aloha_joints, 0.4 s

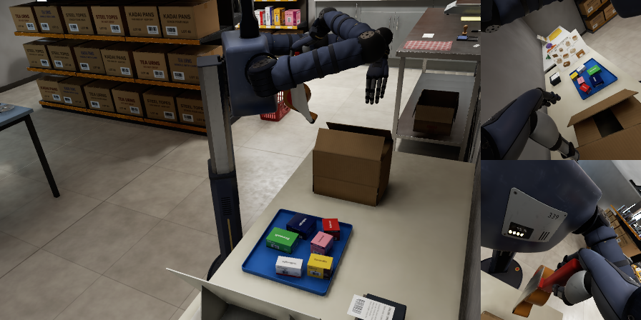R joints 105 19 -80 117 136 -67 -47, 247 52 1293, -1 4 -100, -80 60 3, 17, tips 15 31 124, 24 62 125, 6 64 124, -10 43 56, -22 41 51. L joints 83 8 -73 74 110 -80 -55, 485 -97 1199, -1 -4 -100, 49 87 -4, 96, tips 15 12 123, 21 -106 124, 5 -106 125, -13 -107 122, -28 -103 103. Torso joints 859. Base. Camera -112 -1493 1786, 5 87 -49, 99 -10 -9
[1.444, 0.147, -1.273, 1.296, 1.921, -1.396, -0.961, 1.00, 0.015, 0.012, 0.123, 0.021, -0.106, 0.124, 0.005, -0.106, 0.125, -0.013, -0.107, 0.122, -0.028, -0.103, 0.103, 1.833, 0.332, -1.402, 2.039, 2.373, -1.174, -0.829, 0.18, 0.015, 0.031, 0.124, 0.024, 0.062, 0.125, 0.006, 0.064, 0.124, -0.010, 0.043, 0.056, -0.022, 0.041, 0.051, 0.859, 0.000, 0.000, 0.000]

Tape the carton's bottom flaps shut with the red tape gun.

[1.291, 0.124, -1.392, 1.230, 1.841, -1.300, -1.132, 1.00, 0.015, 0.012, 0.123, 0.021, -0.107, 0.123, 0.005, -0.106, 0.125, -0.013, -0.108, 0.122, -0.028, -0.104, 0.102, 1.794, 0.269, -1.439, 2.011, 2.341, -1.147, -0.845, 0.03, 0.015, 0.048, 0.118, 0.022, 0.053, 0.122, 0.005, 0.055, 0.120, -0.010, 0.044, 0.055, -0.021, 0.041, 0.051, 0.859, 0.000, 0.000, 0.000]
